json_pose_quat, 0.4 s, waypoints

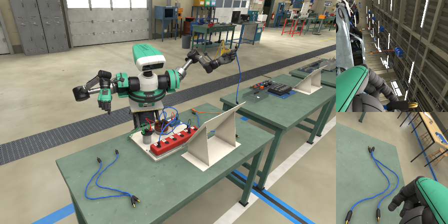R 466 -324 284, 1 1 -100, 99 -14 1, 16, tips 15 25 124, 16 68 125, 6 44 74, -10 40 66, -21 39 60. L 355 561 603, 65 36 67, 48 -88 0, 2, tips 13 -35 124, 16 -58 125, 6 -45 63, -10 -43 55, -22 -42 51. Base. Camera 1649 -332 917, -83 27 -48, 29 96 4
{"right": {"position": [0.466, -0.324, 0.284], "rotation": [0.000, 0.754, 0.657, 0.008], "gripper": 0.016, "thumb": [0.015, 0.025, 0.124], "index": [0.016, 0.068, 0.125], "middle": [0.006, 0.044, 0.074], "ring": [-0.010, 0.040, 0.066], "little": [-0.021, 0.039, 0.060]}, "left": {"position": [0.355, 0.561, 0.603], "rotation": [0.227, -0.391, -0.101, -0.886], "gripper": 0.002, "thumb": [0.013, -0.035, 0.124], "index": [0.016, -0.058, 0.125], "middle": [0.006, -0.045, 0.063], "ring": [-0.010, -0.043, 0.055], "little": [-0.022, -0.042, 0.051]}, "base": [0.000, 0.000, 0.000]}

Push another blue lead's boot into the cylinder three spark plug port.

{"right": {"gripper": 0.015, "thumb": [0.015, 0.026, 0.124], "index": [0.015, 0.068, 0.125]}, "left": {"gripper": 0.000, "thumb": [0.023, -0.071, 0.105], "index": [0.023, -0.024, 0.105], "ring": [-0.011, -0.043, 0.056]}}
